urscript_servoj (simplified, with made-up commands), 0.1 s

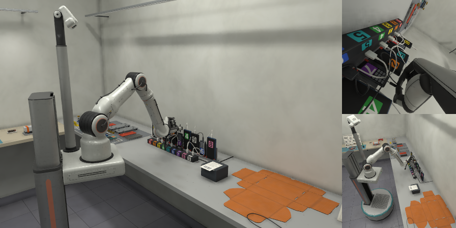R joints -31 53 101 -1 -71 -58, 725 458 947, 97 21 -10, -22 98 -1, 0, tips 24 56 155, 27 74 157, 10 64 90, -15 61 80, -31 59 73. Torso joints 578. Base. Camera -56 -1384 1538, 35 91 -24, 93 -36 -1
servoj([-0.5481, 0.9197, 1.7632, -0.0235, -1.2383, -1.0099])
rq_move(255)
set_thumb([0.024, 0.056, 0.155])
set_index([0.027, 0.074, 0.157])
set_middle([0.010, 0.064, 0.090])
set_ring([-0.015, 0.061, 0.080])
set_little([-0.031, 0.059, 0.073])
set_torso([0.578])
set_base([0.000, 0.000, 0.0000])

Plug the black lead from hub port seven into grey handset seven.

servoj([-0.5435, 0.9248, 1.7571, -0.0448, -1.2154, -0.9655])
set_thumb([0.026, 0.065, 0.150])
set_index([0.029, 0.065, 0.152])
set_middle([0.010, 0.064, 0.089])
set_base([0.000, 0.000, 0.0002])
